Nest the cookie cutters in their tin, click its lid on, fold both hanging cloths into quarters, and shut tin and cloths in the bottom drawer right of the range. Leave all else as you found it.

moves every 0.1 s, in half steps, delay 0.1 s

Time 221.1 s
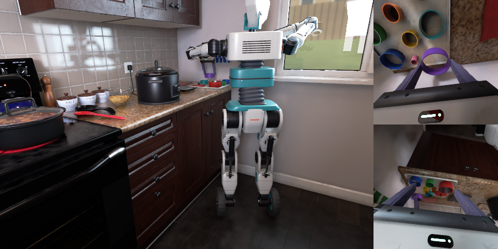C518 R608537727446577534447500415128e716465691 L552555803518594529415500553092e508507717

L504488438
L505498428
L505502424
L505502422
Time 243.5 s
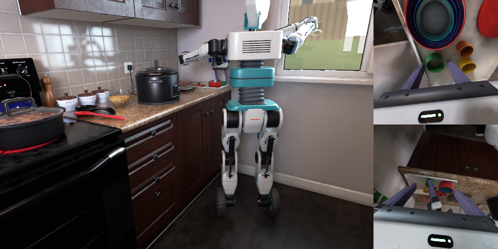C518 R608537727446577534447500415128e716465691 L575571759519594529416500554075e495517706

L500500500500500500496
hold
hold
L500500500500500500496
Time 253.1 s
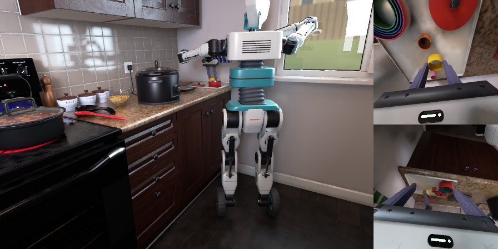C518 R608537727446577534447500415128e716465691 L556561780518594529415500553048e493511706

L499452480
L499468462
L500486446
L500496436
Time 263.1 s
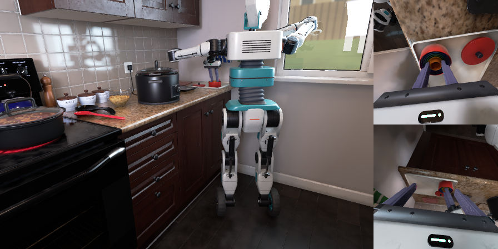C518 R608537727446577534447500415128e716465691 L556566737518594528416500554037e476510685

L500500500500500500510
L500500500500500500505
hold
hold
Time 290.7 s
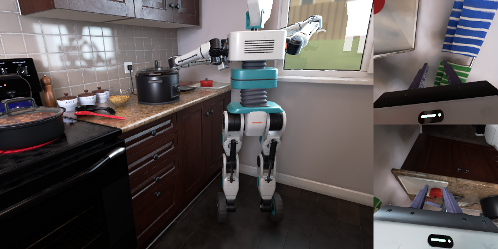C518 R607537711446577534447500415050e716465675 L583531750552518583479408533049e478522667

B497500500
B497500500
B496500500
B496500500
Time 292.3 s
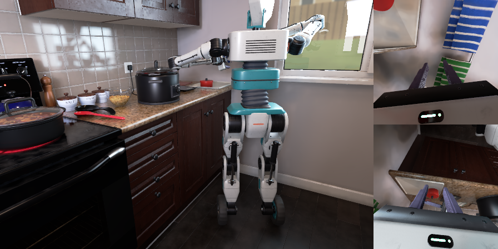C518 R607537703445577534447500415050e715465667 L583531742552518583479408532049e477522659

B496500500
L498500498 B504500500
L498498496 B511500500
B511500500
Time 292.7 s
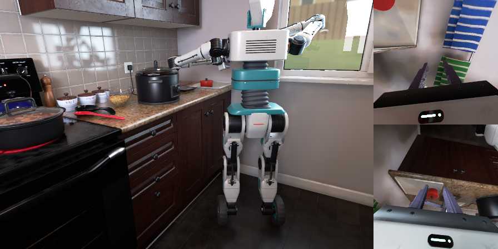C518 R607537704446577534447500415050e715465669 L583530743552518584479408532049e477522660

hold
hold
hold
hold
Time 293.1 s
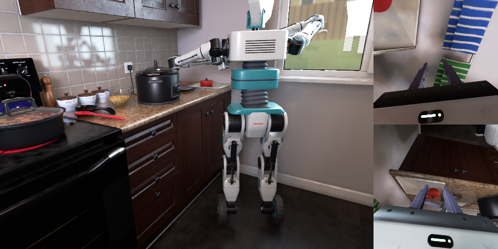C518 R607537705445577534447500415050e715465670 L583530744552518583479408532049e478522661

hold
hold
hold
hold
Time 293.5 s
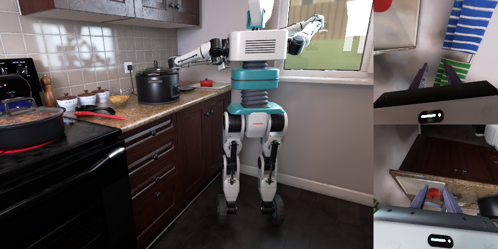C518 R607537705446577534447500415050e715465670 L583530744552518583479408532049e478522661

hold
hold
hold
hold
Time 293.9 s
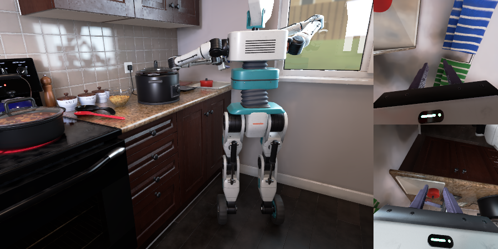C518 R607537705446577534447500415050e715465670 L583531745552518583479408533049e478522661

hold
hold
L523494525508502506485
L548488548516502513500
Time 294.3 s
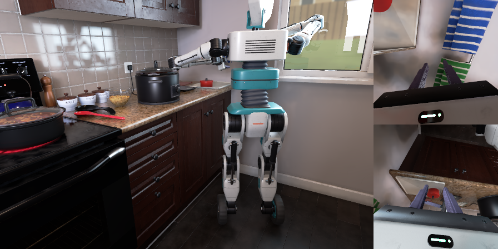C518 R607537705446577534447500415050e715465670 L583530745552517583480407532049e478522661

L558486556519504515500
L556486556519504517500
L554484554519504517500
L550486550517502515500
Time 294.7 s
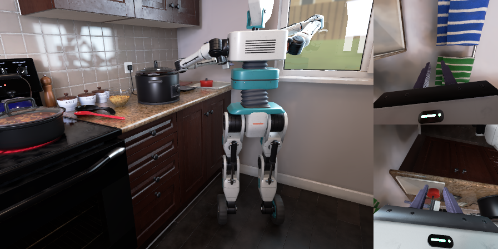C518 R607537705446577534447500415050e715465670 L596527758553511584492402518034e488527675

L531492531510502508500
L510498510
hold
hold
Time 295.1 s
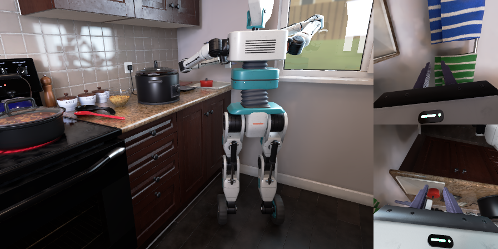C518 R607537705446577534447500415050e715465670 L602526763553509584498401512034e495528681

R518504513504498498484
R539508525510498494500
R559510538516496493500e531504463
R572514545520494491500e540510453
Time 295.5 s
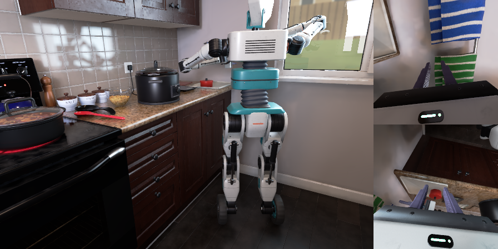C518 R613538709447576537448506415044e718466668 L602526763554509584498401512034e495528681

R584518547524494489500
R594524542525492485500
R599532534525490483500
R597538526525490483500
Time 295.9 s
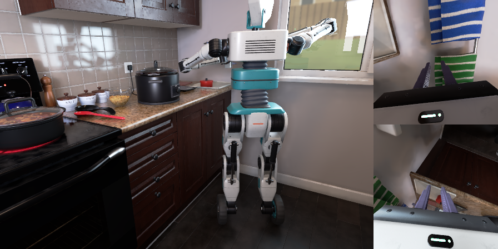C518 R635544720452573549457529414034e732475652 L602526763554509584498401512034e495528681

R596546514525488483500
R590552503525484481500
R576558491525482481500
R559564480525480481500
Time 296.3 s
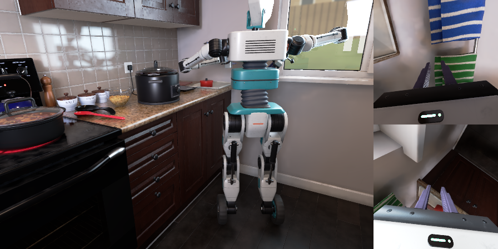C518 R653554721454569556470547417034e739487639 L602526763554509584498401512034e495528681

R537566471525478483500
R517566465525476485500
R495560464525476487500
R477552465522478489500e497520484
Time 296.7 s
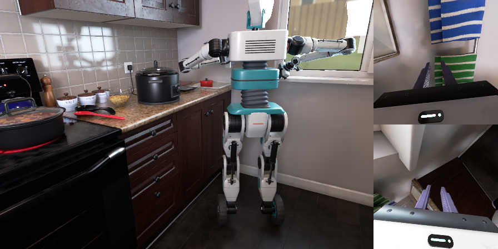C518 R659570713451562561493567426034e742504621 L602526763554509584498401512034e495528681

R471536471518482493500e498514496
R473520479514486497500e496520496
R473518481512488496500e494534490
R471518483512488496500e492542488
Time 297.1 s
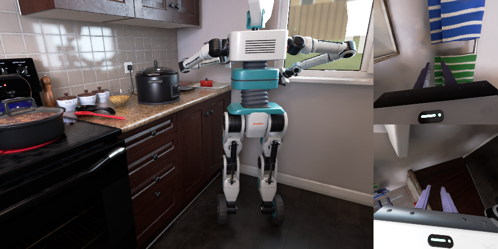C518 R654576708447557562504575434034e741508620 L602526763554509584498401512034e495528681

R459518478514484497500e487558479
R439516474522480497500e479576473
R429510473526480497500e477576475
R433502477524482499500e473566481
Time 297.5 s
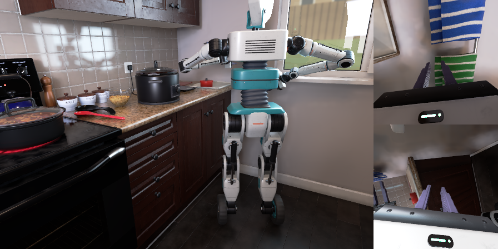C518 R640579703439548563515585450034e736526614 L602526763553509584498401512034e495528681

R445498482518486499500e478548487
R460498486512490498500e484532493
R478498491506494500500
hold
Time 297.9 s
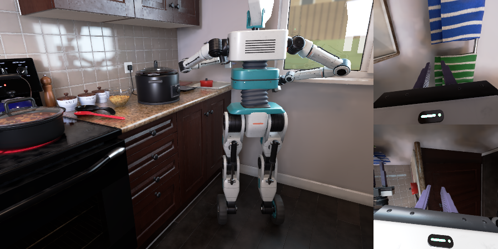C518 R631579700435542563519590460034e732534612 L602526763553509584498401512034e495528681

hold
hold
hold
Le498492504
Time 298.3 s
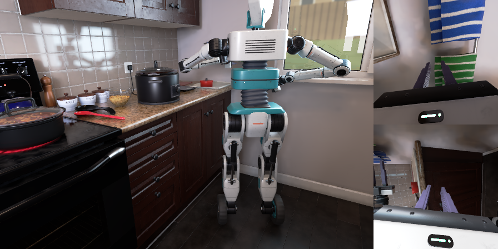C518 R631579700434542563519590460034e733534612 L602526763554509584498401512034e495528681

Le494476508
Le493458514
Le493452514
Le495452514
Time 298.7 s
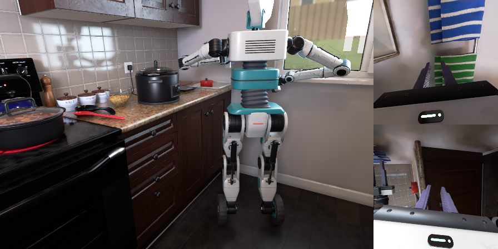C518 R631579700434542563519590460034e733534612 L602526763553509584497401512034e494523683

Le499452514
Le500454512
Le500466508
hold
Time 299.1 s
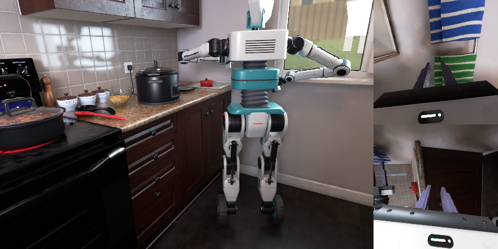C518 R631579700434542563519590460034e733534612 L602526763553509584497401512034e494513686

hold
hold
R502504510498504498500 L500500500502500498500
R503510520494510494500 L500500500504500498500
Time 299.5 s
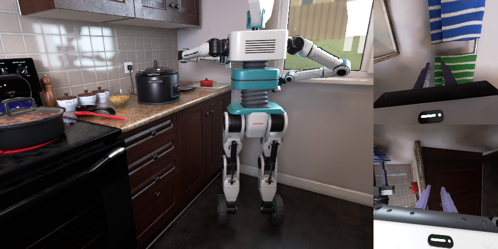C518 R631579701435543563519589459034e732535612 L602526763554508584497401511034e494512686

R505516530490516490500 L500502500504500498500
R505518538488522488500 L502500500506500496500
R506520542486524487500 L502502500508500496500
R508520544485526485500 L502502500508498496500
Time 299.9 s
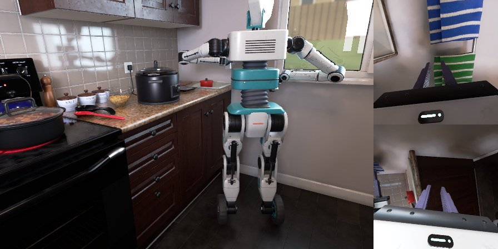C518 R632583709449553568519584449034e725547616 L602526763554503584495400507034e494515685

R508522544485526485500 L502502500508498496500
R508522542485526485500 L502500500508500496500
R510522542485526485500 L502500500508500496500
R508520542485526485500 L502502500510500496500
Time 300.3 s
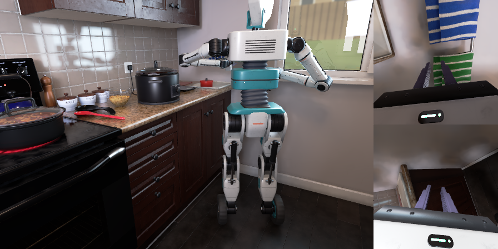C518 R634588718470566569517575436034e711561625 L602526763553496585492400501034e495519685

R508514540489526486500 L500502500510500496500
R507506534494524488500 L500502500508500496500
R507494530500522488500 L502500500508500496500
R507484526508520490500 L502500500508500496500
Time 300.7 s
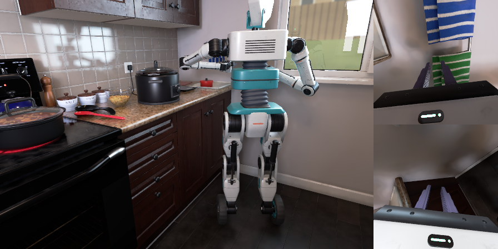C518 R636589727489571569511570430034e697568635 L602526763553489584489401494034e496524684

R507474522516516493500 L502502500508500496500
R507466518522516493500 L502502500508500496500
R505458516526514493500 L502502500508500496500e508512500
R505454514530512493500 L500500500508500496500
